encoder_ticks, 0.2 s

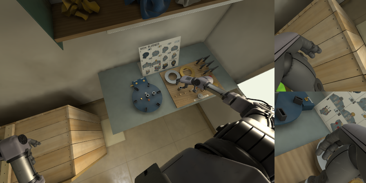R joints -28 57 88 84 -28 -40, 324 -561 120, 1 -1 -100, 95 31 0, 43, tips 15 18 125, 23 75 126, 5 76 125, -11 40 66, -27 38 60. L joints 12 37 99 23 -105 0, 410 523 292, -54 21 -82, -84 -13 52, 96, tips 15 12 123, 26 -105 124, 5 -106 125, -16 -106 122, -40 -102 103. Torso joints 786. Base. Camera 208 -30 943, 31 -19 -93, -53 -85 0
1735,2702,3046,3001,1728,1598,43,15,18,125,23,75,126,5,76,125,-11,40,66,-27,38,60,2184,2474,3169,2314,853,2051,96,15,12,123,26,-105,124,5,-106,125,-16,-106,122,-40,-102,103,786,0,0,2048

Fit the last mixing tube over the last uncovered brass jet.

1789,2686,2943,3120,1682,1446,42,15,18,125,23,75,126,5,76,125,-11,40,66,-27,38,60,2184,2475,3169,2315,853,2051,96,15,12,123,26,-105,124,5,-106,125,-16,-106,122,-40,-102,103,786,0,0,2048
